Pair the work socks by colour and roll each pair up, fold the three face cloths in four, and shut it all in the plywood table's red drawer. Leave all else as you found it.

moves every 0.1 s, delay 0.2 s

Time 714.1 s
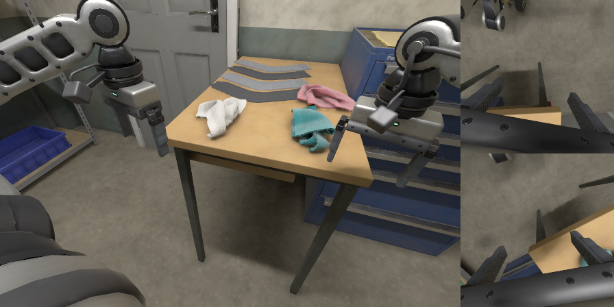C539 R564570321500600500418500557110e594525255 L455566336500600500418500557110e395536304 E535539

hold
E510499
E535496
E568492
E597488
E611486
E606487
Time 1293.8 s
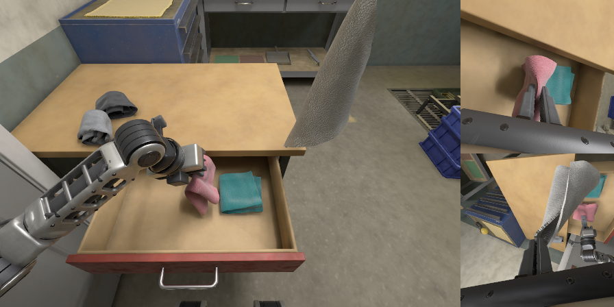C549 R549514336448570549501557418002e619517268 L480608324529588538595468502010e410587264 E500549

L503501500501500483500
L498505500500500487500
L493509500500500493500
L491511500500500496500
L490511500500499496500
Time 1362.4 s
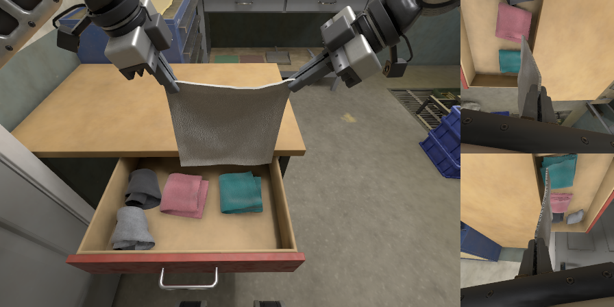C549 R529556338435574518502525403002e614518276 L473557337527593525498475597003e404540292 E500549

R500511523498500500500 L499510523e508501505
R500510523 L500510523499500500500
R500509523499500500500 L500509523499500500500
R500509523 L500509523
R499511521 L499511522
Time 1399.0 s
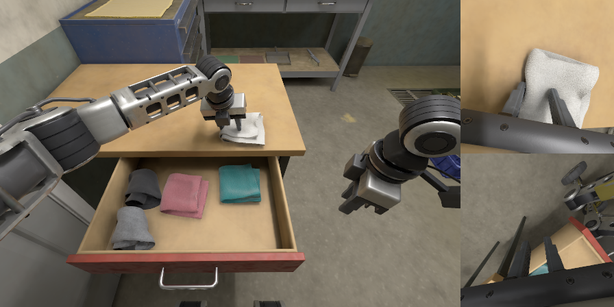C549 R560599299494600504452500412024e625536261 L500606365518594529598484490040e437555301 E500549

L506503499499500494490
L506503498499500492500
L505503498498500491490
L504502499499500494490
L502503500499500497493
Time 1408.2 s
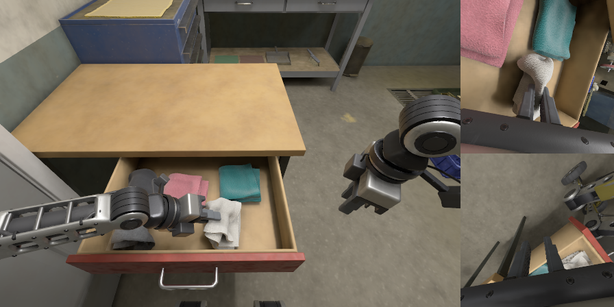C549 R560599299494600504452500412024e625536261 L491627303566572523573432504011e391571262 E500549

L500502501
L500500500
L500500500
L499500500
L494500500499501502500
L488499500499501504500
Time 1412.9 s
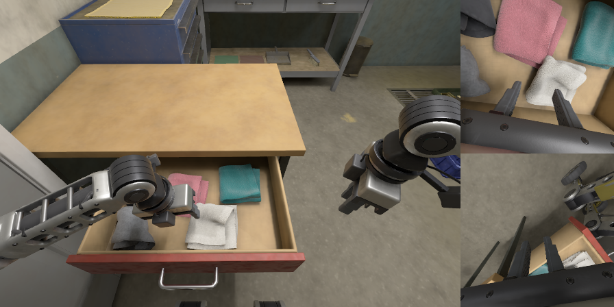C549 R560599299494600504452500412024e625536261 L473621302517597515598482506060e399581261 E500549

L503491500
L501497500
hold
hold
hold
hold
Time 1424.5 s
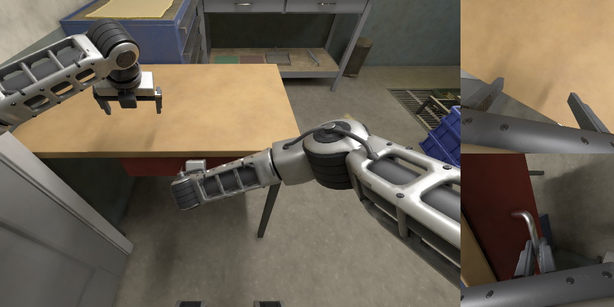C549 R478634342499571570502570429010e540559299 L436585359473589536594518527110e401548288 E500549

hold
hold
R499501501500500500514
hold
hold
hold
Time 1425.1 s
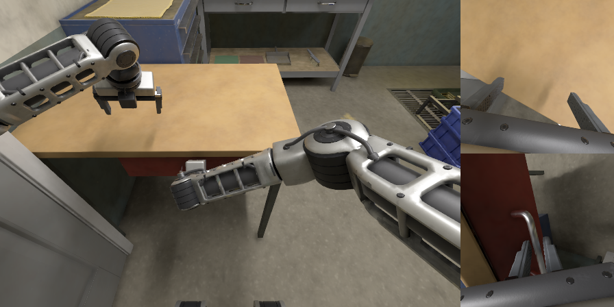C549 R477634342499571570502570429024e540559299 L436585359473589536594518527110e401548288 E500549

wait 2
R500499499
R501494494
R501488488
R500484485
R500484485
R500490490
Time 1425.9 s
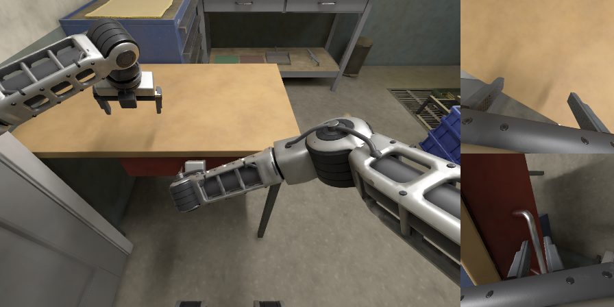C549 R478632340499571570502570429024e541558299 L436585359473589536594518527110e401548288 E500549

R500496496
hold
hold
R511491489498499501512
R521483478496499501523e526484509
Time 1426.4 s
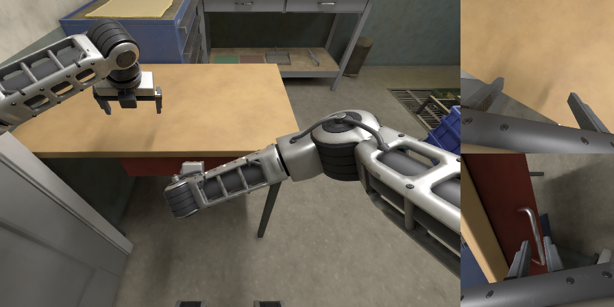C549 R478627335499571570502570429024e543556300 L436585359473589536594518527110e401548288 E500549

R525480475495499502500
R525481474495498502512
R526480474495498502500
R525480474495499501511
R525480474494499501500
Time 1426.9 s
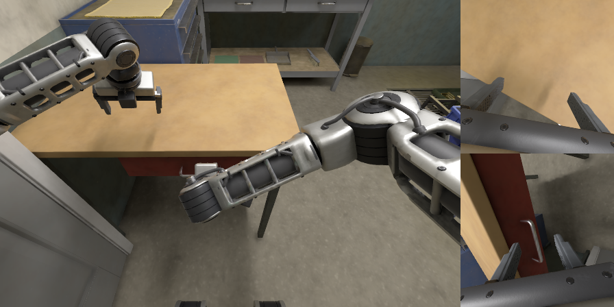C549 R487619325495576565502565424059e555550304 L436585359473589536594518527110e401548288 E500549

R527480476494499502510
R534483483494500502500e540483496
R542485491494501503510e548480490
R546486495494501503500
R547485495494501503510
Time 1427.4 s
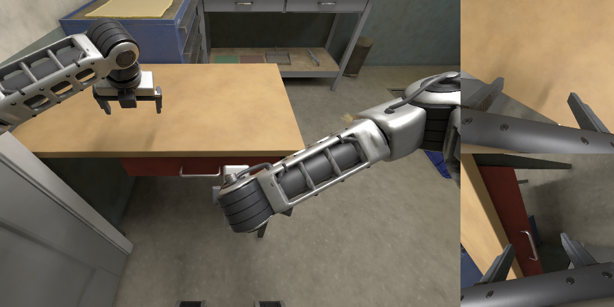C549 R503608313491582557501558418080e573542303 L436585359473589536594518527110e401548288 E500549

R546485495493501503500
R546485495493501503510
R546485495494501503500
R543487495494501502500
R527492497496501501500
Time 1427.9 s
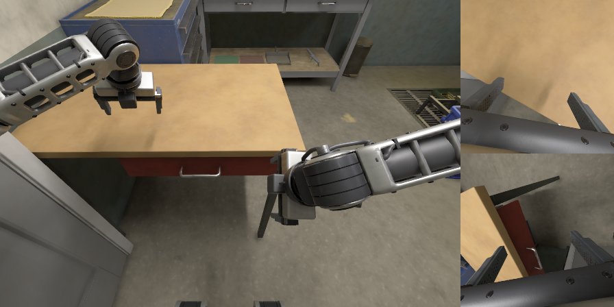C549 R528600310487587547496547412110e604532289 L436585359473589536594518527110e401548288 E500549

R509497500
hold
hold
hold
hold
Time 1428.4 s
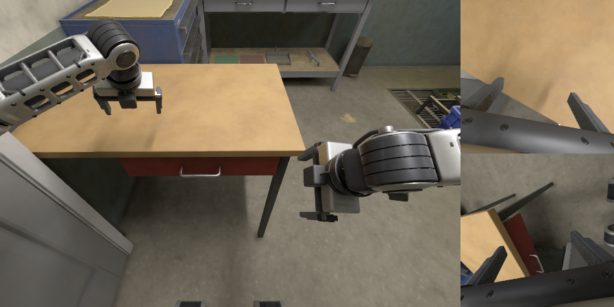C549 R539597309485589542495542409110e616529275 L436585359473589536594518527110e401548288 E500549

hold
hold
hold
hold
hold
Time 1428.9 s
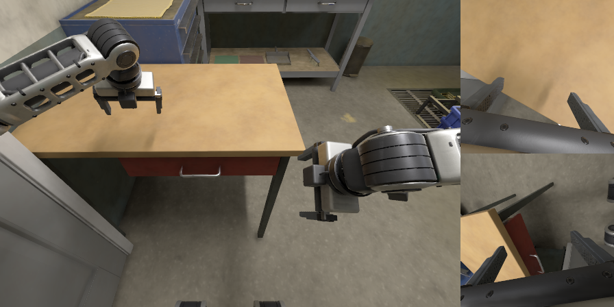C549 R539597309486589542494542409110e616529276 L436585359473589536594518527110e401548288 E500549

hold
hold
hold
hold
hold
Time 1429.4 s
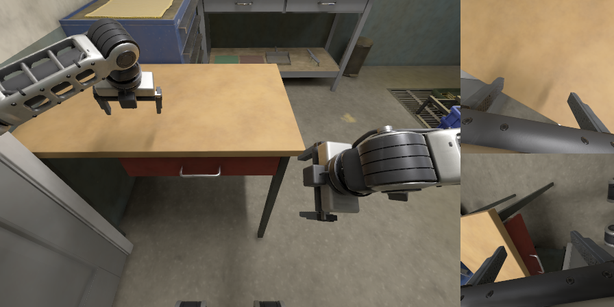C549 R539597309486589542494542409110e616529276 L436585359473589536594518527110e401548288 E500549

done
